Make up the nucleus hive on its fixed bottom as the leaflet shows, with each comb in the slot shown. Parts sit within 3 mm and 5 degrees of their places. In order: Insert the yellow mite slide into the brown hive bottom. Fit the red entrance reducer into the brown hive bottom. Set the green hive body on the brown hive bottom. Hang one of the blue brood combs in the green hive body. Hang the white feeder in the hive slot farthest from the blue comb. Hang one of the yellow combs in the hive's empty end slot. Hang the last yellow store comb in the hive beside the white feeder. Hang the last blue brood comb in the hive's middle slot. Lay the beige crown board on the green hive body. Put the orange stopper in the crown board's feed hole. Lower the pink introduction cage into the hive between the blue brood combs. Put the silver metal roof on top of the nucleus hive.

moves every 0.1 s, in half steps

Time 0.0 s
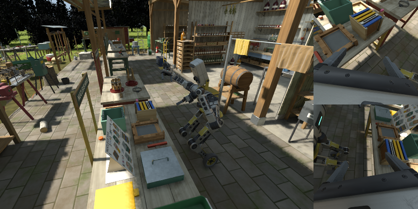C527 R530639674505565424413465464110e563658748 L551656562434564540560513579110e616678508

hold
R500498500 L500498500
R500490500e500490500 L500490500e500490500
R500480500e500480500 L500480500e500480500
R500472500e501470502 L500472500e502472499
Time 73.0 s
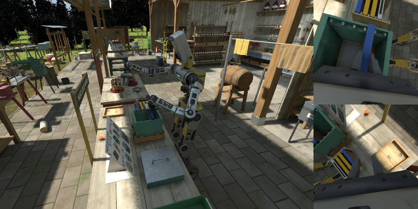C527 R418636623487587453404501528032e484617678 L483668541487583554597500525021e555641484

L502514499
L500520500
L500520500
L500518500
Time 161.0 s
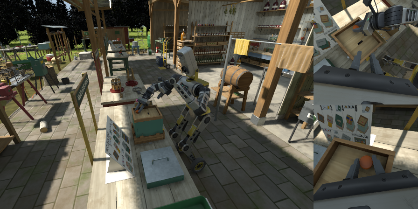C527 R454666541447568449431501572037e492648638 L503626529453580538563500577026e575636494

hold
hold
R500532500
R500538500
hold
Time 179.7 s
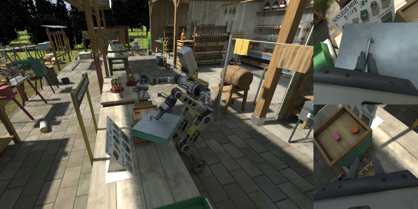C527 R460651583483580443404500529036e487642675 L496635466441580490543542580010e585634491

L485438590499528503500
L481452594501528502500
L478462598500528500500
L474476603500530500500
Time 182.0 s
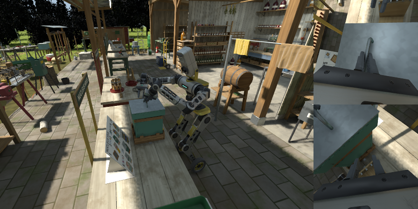C527 R460651583483580442404500529036e487642675 L473641538452579538588542523010e557637505

L502516503
L504524502
L503526501
L502528499
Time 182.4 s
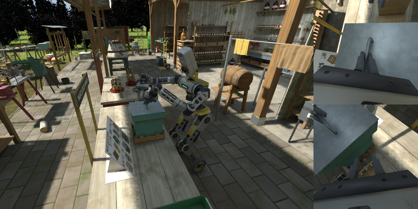C527 R460651583483580442404500529036e487642675 L473647539453579538588542522010e559641504

L500528500
L500528500
L502526499
L502524499
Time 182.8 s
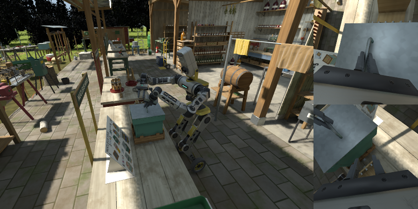C527 R460651583483580442404500529036e487642675 L473654539453579538588542522010e560644504

L503518501
L503508501
L502502499
hold
hold
L502498499
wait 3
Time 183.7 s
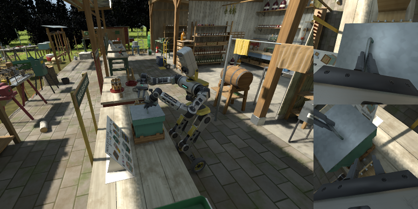C527 R460651583483580442404500529036e487642675 L473655539453579538588542522010e561646503

L500500500500500500517
hold
hold
hold
L503494501
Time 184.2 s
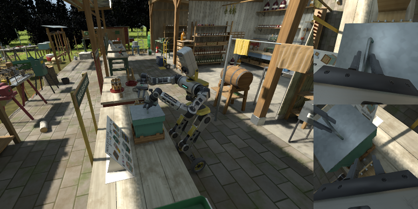C527 R460651583483580442404500529036e487642675 L473655539453579538588542522027e561646503

L509476499
L515458498
L521446497
L533444493500500500540
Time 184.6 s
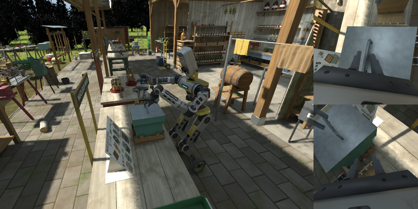C527 R460651583483580442404500529036e487642675 L476647538453579538588542522027e561642502

L550448487500500500540
L570460480500500500540
L585474479500500500523
L590486480
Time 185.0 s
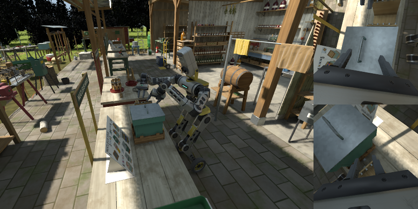C527 R460651583483580442404500529036e487642675 L490638535452579538588543522080e570640497

L590490484
L580492490
L560494495
L537498497
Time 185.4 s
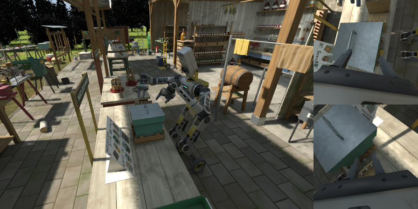C527 R460651583483580442404500529036e487642675 L507636532452579538588543522080e584641491

L516500500
L504500500
hold
hold
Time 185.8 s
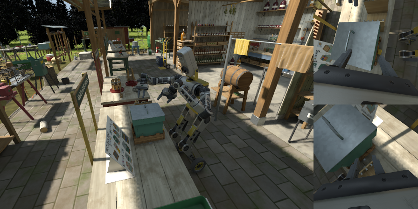C527 R460651583483580442404500529036e487642675 L510636532452579538588542522080e586641491

hold
hold
hold
hold
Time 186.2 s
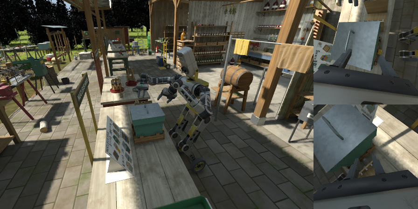C527 R460651583483580442404500529036e487642675 L510636532452579538588542522080e586641491

hold
hold
hold
hold
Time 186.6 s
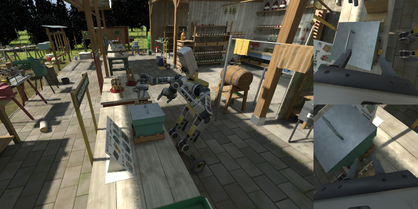C527 R460651583483580442404500529036e487642675 L510636532452579538588542522080e586641491

done
